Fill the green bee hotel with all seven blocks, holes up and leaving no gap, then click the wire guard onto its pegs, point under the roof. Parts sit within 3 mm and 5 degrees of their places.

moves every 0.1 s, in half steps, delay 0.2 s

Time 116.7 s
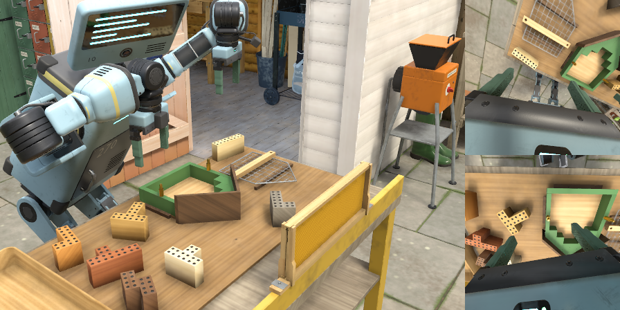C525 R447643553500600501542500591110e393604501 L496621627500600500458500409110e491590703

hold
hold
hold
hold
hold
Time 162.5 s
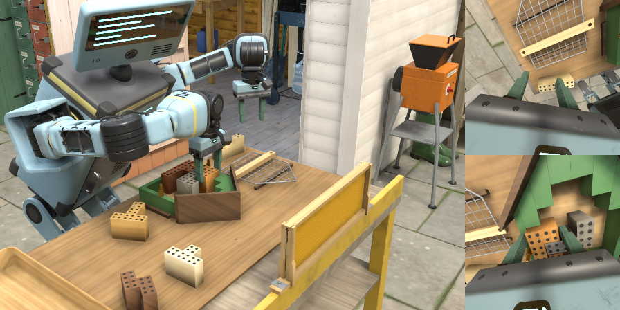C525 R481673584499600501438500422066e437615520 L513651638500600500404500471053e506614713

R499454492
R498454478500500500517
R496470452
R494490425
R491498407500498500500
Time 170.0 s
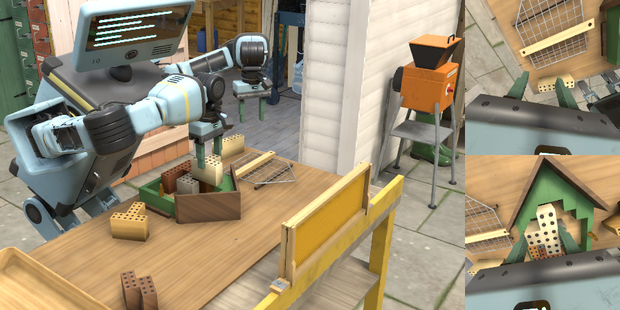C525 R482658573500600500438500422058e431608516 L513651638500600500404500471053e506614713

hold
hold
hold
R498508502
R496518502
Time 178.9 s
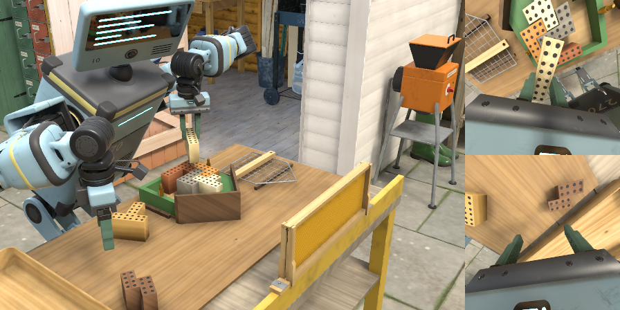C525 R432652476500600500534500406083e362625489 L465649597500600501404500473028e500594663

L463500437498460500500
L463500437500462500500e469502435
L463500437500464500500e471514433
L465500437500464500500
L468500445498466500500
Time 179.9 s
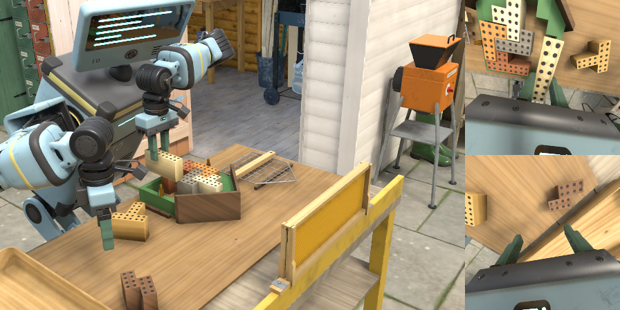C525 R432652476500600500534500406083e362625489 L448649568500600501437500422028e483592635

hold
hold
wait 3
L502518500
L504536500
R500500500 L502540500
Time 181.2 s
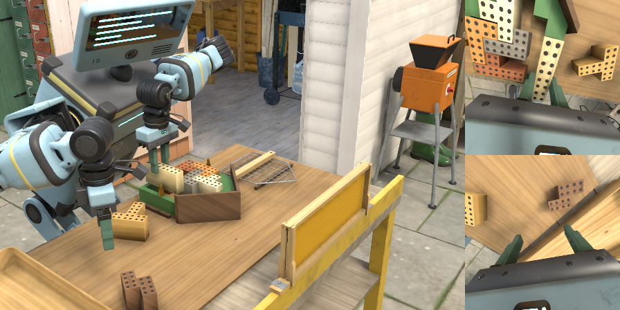C525 R432652476500600500534500406083e362626489 L449660567500600500438500421028e485597634

L500510500
L500508500
L500506500
hold
hold
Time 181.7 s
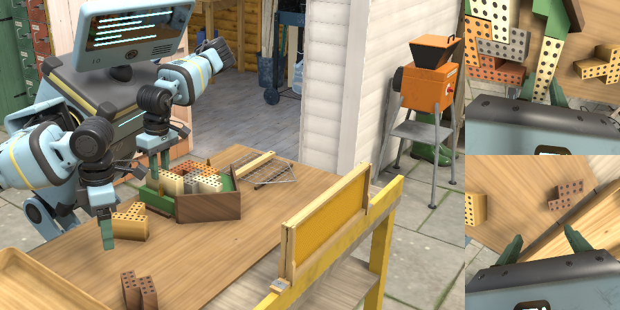C525 R432652476500600500534500406083e362626489 L449663567500600500438500421028e485598633

hold
L500506500
L500508500
hold
hold
hold
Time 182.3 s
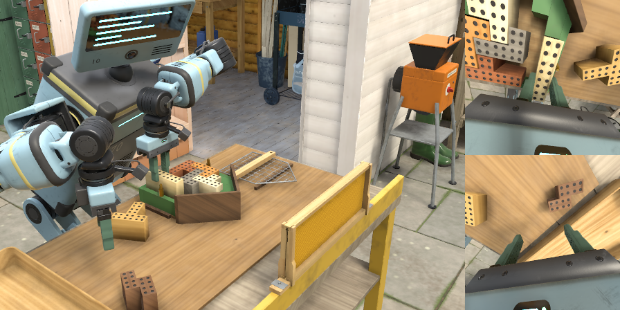C525 R432652476500600500534500406083e362626489 L449664567500600500438500421028e485598633

R511510491 L500482500500500500510
R524524482 L502462500500500500508
R541542469 L509434507500502500500
R551554460 L519414516500506500510e500464528
R545548465 L539420533500514500500e514466547
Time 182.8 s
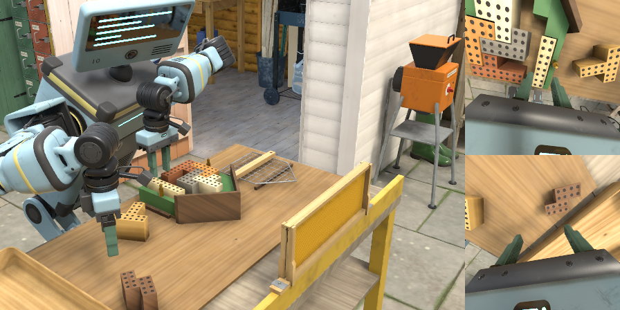C525 R435655474500600500534500406083e363626489 L449659567500600500438500422036e485597634

R532534476 L560442551500520500500
R517516487 L575468564500522500500
R506504496 L583488569500524500500
L583498571500526500500e550516580
L583500571502526498500e544516582
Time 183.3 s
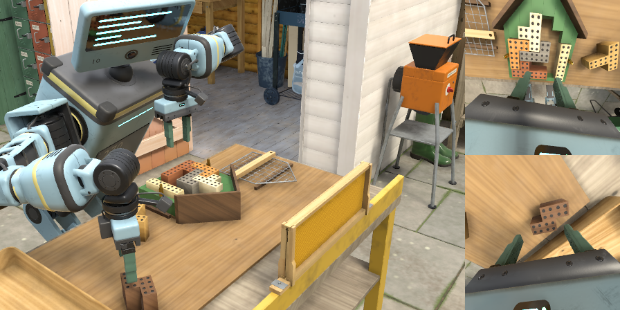C525 R444665467499600500534500406083e372627488 L463643579500600499427499432046e492592648

L583500571502526498500e538520581
L583500571500526500500e534524583
L585502571500526500500e528524582
L583500571500526500500
L583500571502526500500
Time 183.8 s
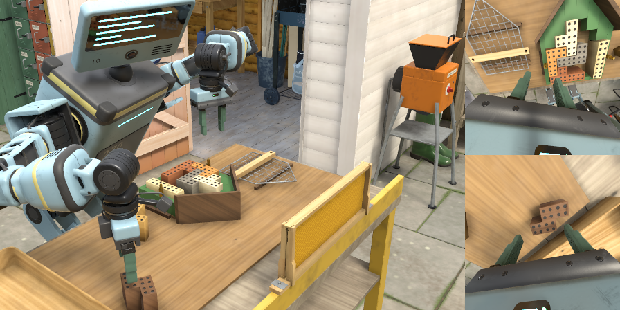C525 R444665467500600500534500406083e372627488 L486643599500600499412500452046e504597670

L585500569502526498500
L585500569500526498500
L583500571500526500500e503522566
L579500568500526500500e497514558
L573500562502524498500
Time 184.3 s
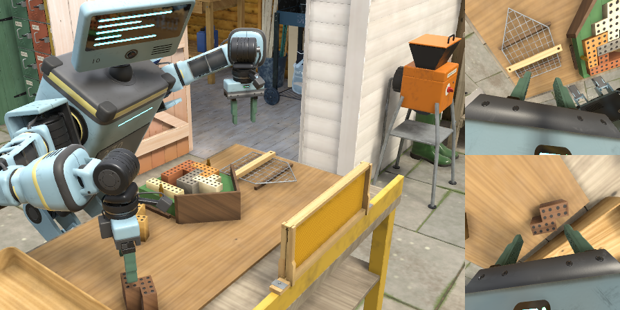C525 R444665467500600500534500406083e372627488 L511643620500600500403500478046e508606695

L554500546502516498500
L534498529500510500500
L515500513500506500500
hold
L500500498
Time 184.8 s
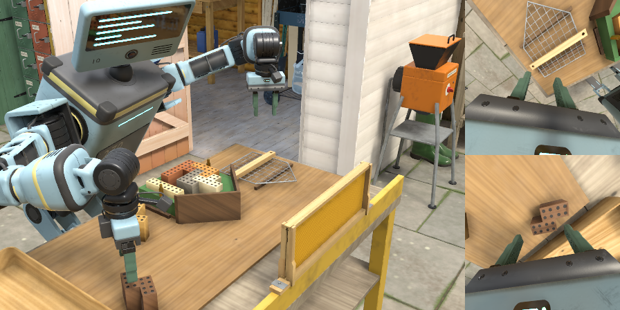C525 R444665467500600500534500406083e372627488 L523643631500600500400500492046e508609703

hold
R500502500
R500510498
R498522496
R498536496 L500500500
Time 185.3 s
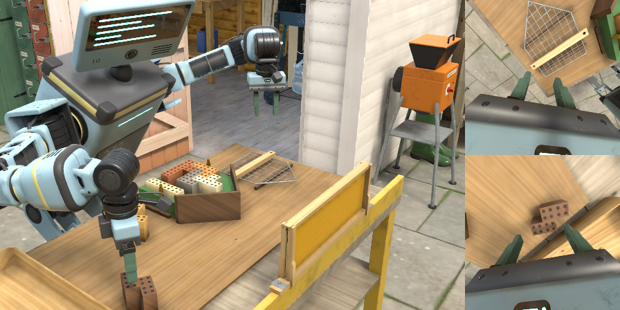C525 R444665467500600500534500406083e372627488 L523643631500600500400500492046e508609703

R498548498500500500488
R498542498
R498528498
R500514500
hold
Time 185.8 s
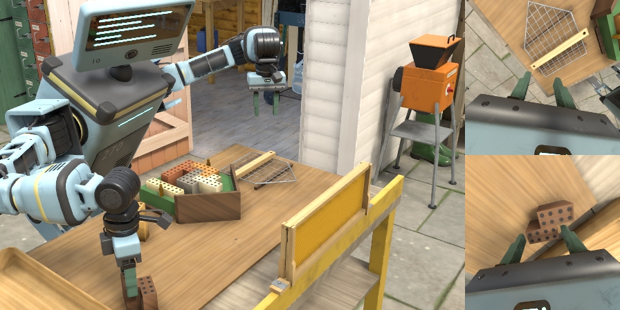C525 R443675466500600500534500406071e370630488 L523643631500600500400500492046e508609703

hold
R500498500500500500476
hold
R500500500
hold
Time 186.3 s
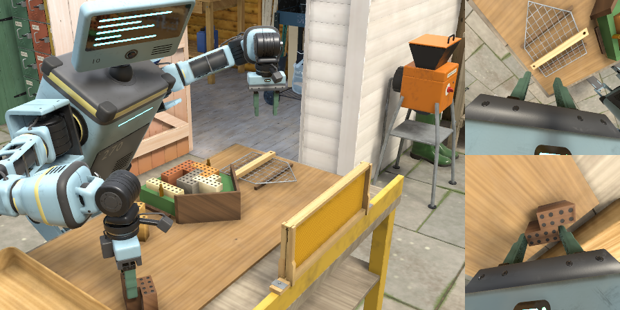C525 R443676466500600500534500406059e370630488 L523643631500600500400500492046e508609703

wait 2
R500482502
R502460506
R506434523500496500500
R511416541500492500500e512472503
R515416561500490500500e516466503
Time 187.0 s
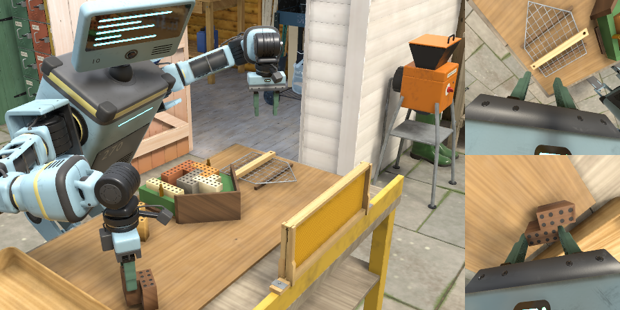C525 R444668468500600500535500406058e371628488 L523643631500600500400500492046e508609703

R518428580500486500500
R523454592500484500500
R526478602500484500500
R526492606502482500500
R526498606502482500500
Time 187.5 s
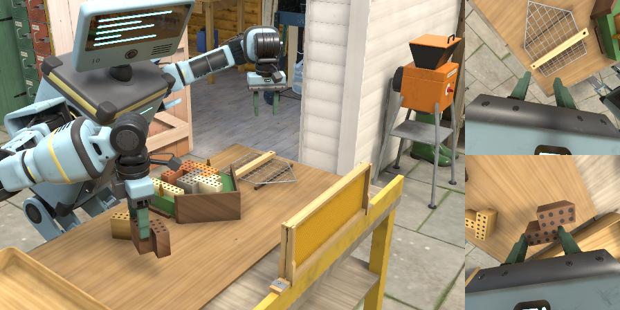C525 R450652490500600499546499411058e377622489 L523643631500600500400500492046e508609703

R526500606500482500500e538486505
R525502608500482500500e547478510
R527500609502482500500
R528500607502482500500
R528500607500482500500
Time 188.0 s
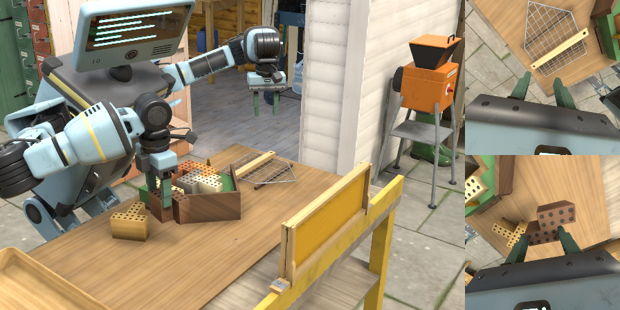C525 R456652517500600499560500420058e385619490 L523643631500600500400500492046e508609703

R528500607500482500500
R525500608502482500500e572478530
R526500604502482498500e570478534
R521502590500484498500e562482533
R518508572500488500500
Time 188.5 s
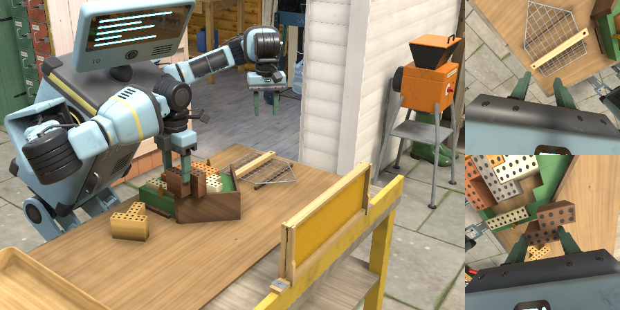C525 R463652546500600500572500431058e404614496 L523643631500600500400500492046e508609703

R514516549500492500500
R508522531
R503516512502498500500
hold
R500500500
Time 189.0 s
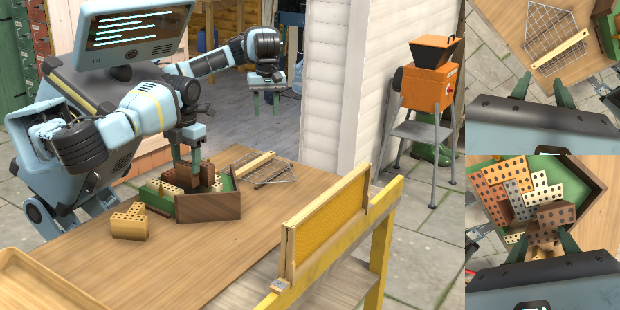C525 R467656561500600500578500437058e417612503 L523643631500600500400500492046e508609703

hold
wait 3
R502504498
R502508496
R502510496
R500508498
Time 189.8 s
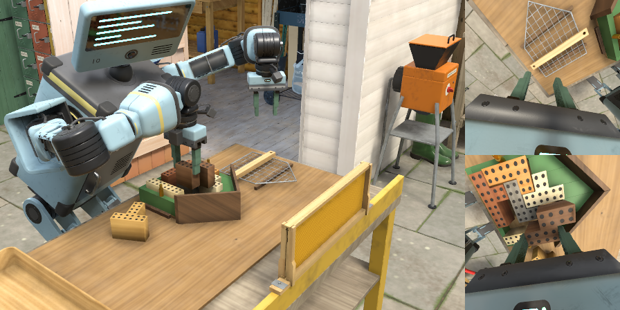C525 R467656561500600500578500438058e418613503 L523643631500600500400500492046e508609703

R500508500
R500510502
hold
R500502500
hold
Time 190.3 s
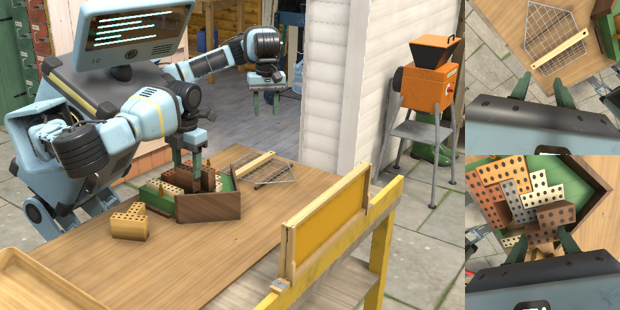C525 R468659560500600500578500438058e418615503 L523643631500600500400500492046e508609703

hold
R498508502
R498518502
R498522502
R500518500
R500510500
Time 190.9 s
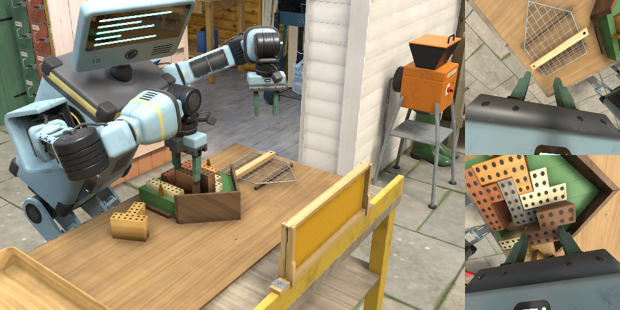C525 R467662561500600500578500438058e418616502 L523643631500600500400500492046e508609703

R500504500
hold
hold
R500518498
R502534498
R502540498
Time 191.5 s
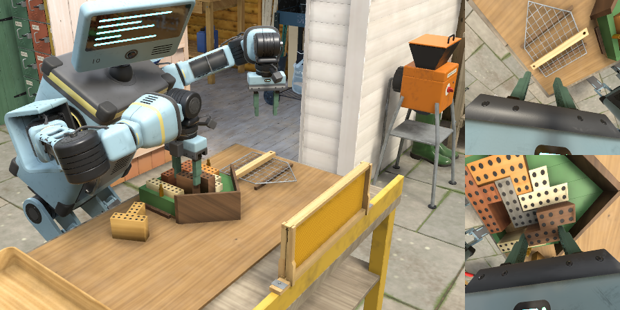C525 R467664561500600500578500438058e418617502 L523643631500600500400500492046e508609703

R502534500
R500522500
R500512500500500498510
R500504500500500500508
hold
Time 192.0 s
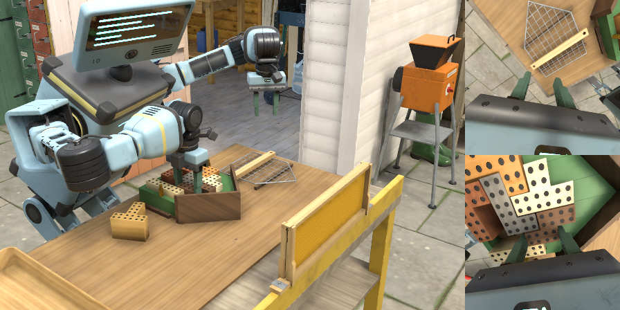C525 R468673560500600500578500438060e418622501 L523643631500600500400500492046e508609703

R500500500
Re500492502
hold
hold
hold
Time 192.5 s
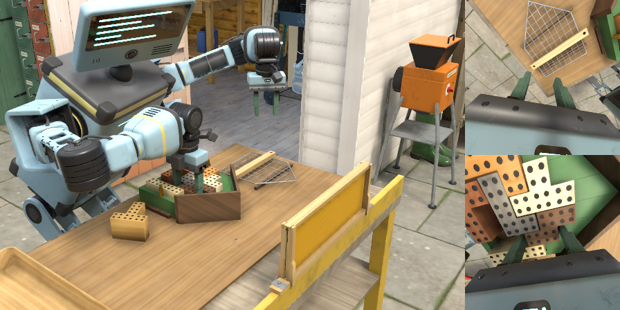C525 R468673560500600500578500438066e418621501 L523643631500600500400500492046e508609703

R500482500
R498462498
R491450493500496498500
R475452482500490500487
R453470464500482500500
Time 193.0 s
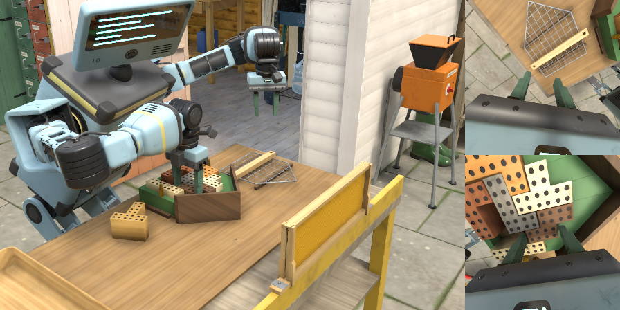C525 R467669560500600500578500438066e418620501 L523643631500600500400500492046e508609703

R430490446500472500500
R417500435500466500500
R411502433500466502500e389516461
R413500435498466502500e384512469
R419502439498468500500
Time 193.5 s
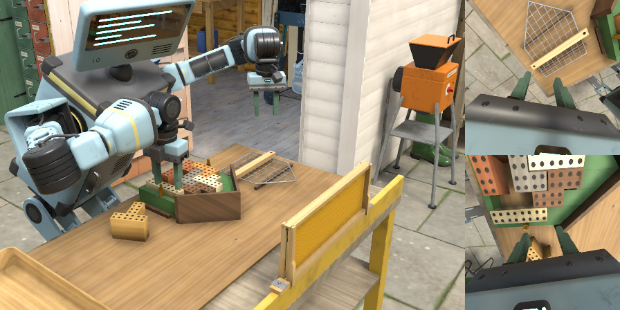C525 R453663549501600500589500455053e401620493 L523643631500600500400500492046e508609703

R439508455500474500500
R462514471500484502500
R483510487500492502500
hold
hold
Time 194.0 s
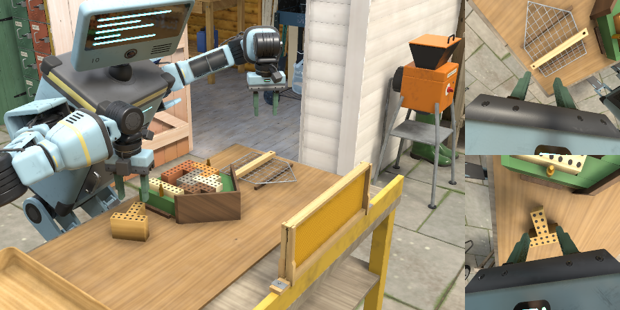C525 R435664536501600500598499479053e375625488 L523643631500600500400500492046e508609703

hold
hold
R507492513500506500500
R516484529500512500460
R528486556500520500460
R540494579500528500460e595470516
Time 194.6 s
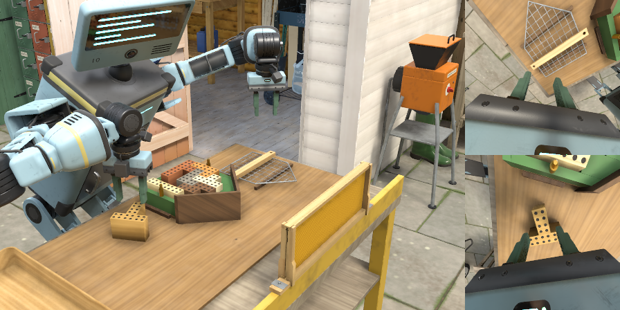C525 R435664536500600500598500478053e376625488 L523643631500600500400500492046e508609703

R545500592500534500467e610468527
R547500596500536500500e611464537
R545500594500534500500
R541500588500532500500
R531502565502524500500
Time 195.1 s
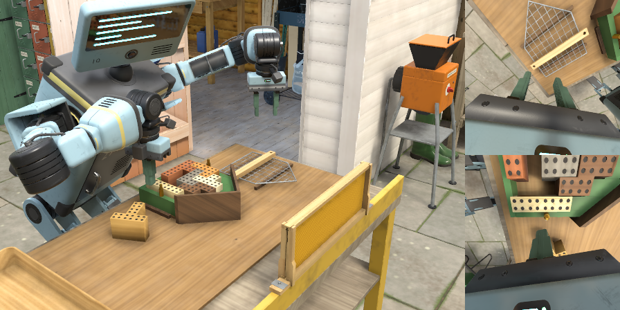C525 R446662559500600500587500451000e407615497 L523643631500600500400500492046e508609703

R521500540502516498500
R509500517
R502500506
R500500500500500500500
hold
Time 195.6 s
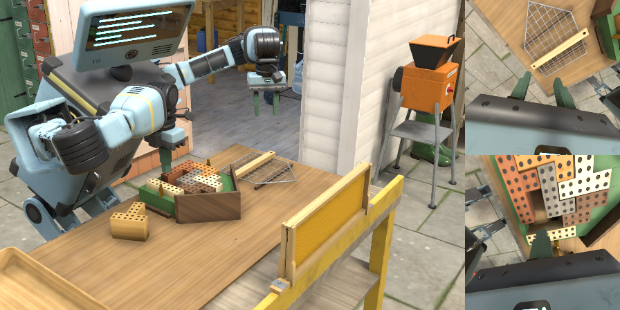C525 R452662572500600500578500438000e417613503 L523643631500600500400500492046e508609703

hold
hold
R500520500
R500538500
R500542500
R500538500
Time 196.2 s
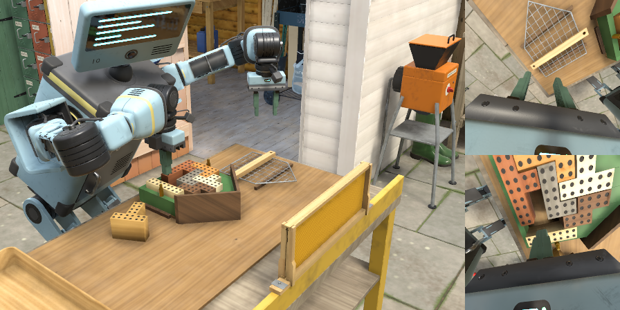C525 R452666572500600500578500438000e418615503 L523643631500600500400500492046e508609703

R500536500e502512498
R500532500
R498520498
R496508496
R496500496
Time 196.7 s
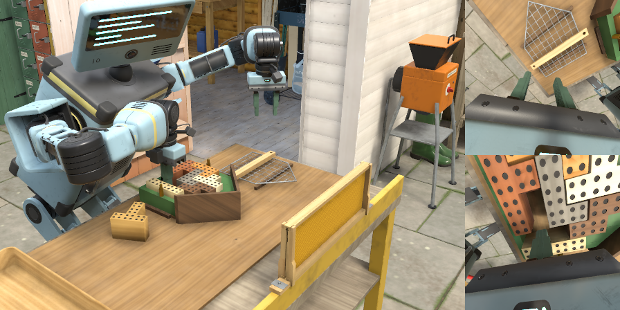C525 R452675572500600500578500438000e419619502 L523643631500600500400500492046e508609703

R496500496
R498500496
hold
R500498500
R502496502
hold
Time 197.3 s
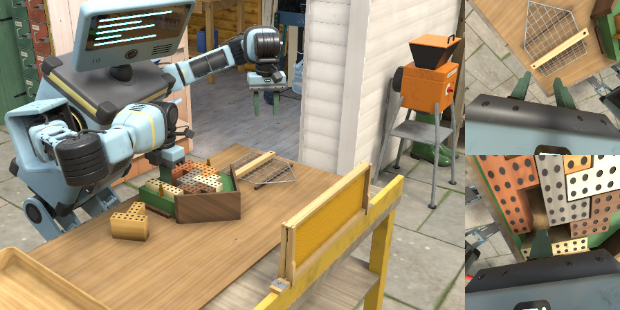C525 R452675571500600500578500438000e418619502 L523643631500600500400500492046e508609703

R502498502
hold
hold
R500484500
R500464500500498500500
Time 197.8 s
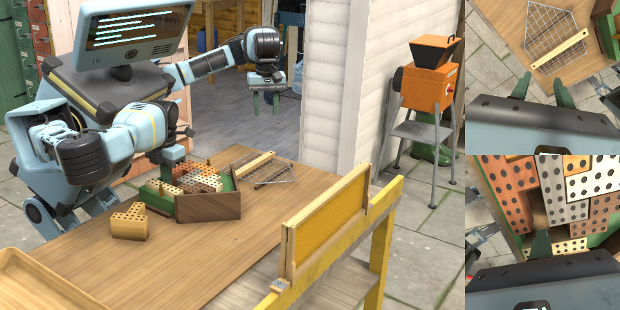C525 R452675572500600500578500438000e418619502 L523643631500600500400500492046e508609703

R500448500500492500500
R502444498500484500540
R504462496500474500540
R504484496500468500540
R504498496500464500540
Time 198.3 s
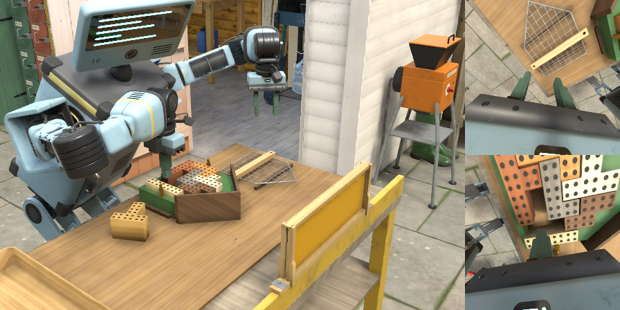C525 R452663571500600500583500445006e417614503 L523643631500600500400500492046e508609703

R506500496500462500500e502506500
R506500496500462502500
R506500496500462500500
R504500496500462500500
R504500496500462500500
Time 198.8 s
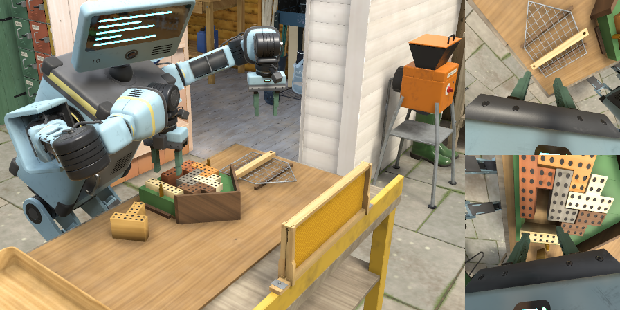C525 R454663570500600500597500476053e418616502 L523643631500600500400500492046e508609703

R506500496500462500500e500500500
R506500496500462500500
R504500496500462500500
R504500496500462500500
R506500496500462500500
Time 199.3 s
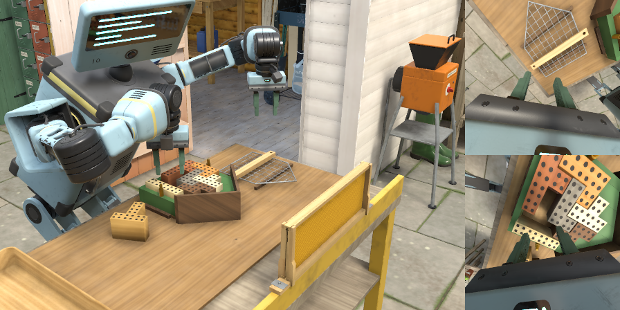C525 R455663569500600500599500512053e418618502 L523643631500600500400500492046e508609703

R506500496500462500500
R504500496498462500500
R504500496498462500500
R506500496500462500500
R506500494500462500500
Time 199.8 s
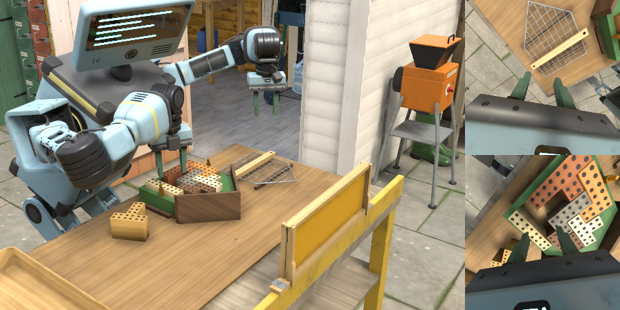C525 R456663568500600500590500543053e419620502 L523643631500600500400500492046e508609703

R504500494500462500500
R504500496500462500500e498502498
R506500496500462500500
R506500496500462500500
R504500496500462500500
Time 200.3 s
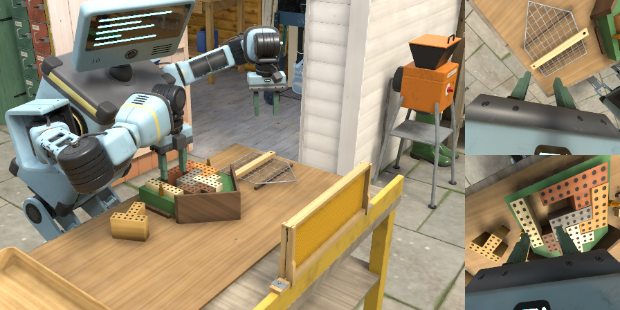C525 R458663567500600500566500575053e419622502 L523643631500600500400500492046e508609703

R504500496500462500500
R506500496500462500500
R506500496500462500500
R504500496500462500500e502502502
R504500496500462500500e498488500
